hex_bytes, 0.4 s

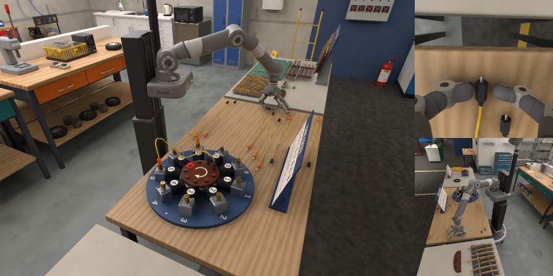R 442 799 1565, 3 100 -1, 89 -3 -45, 24, tips 0 -25 158, 30 125 157, 0 22 160, -30 125 157. Base. Camera 1644, 0 56 83, 100 0 0

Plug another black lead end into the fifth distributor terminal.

801806806800800800E8B80084C7FF8008008008007C27FE800800800800800800
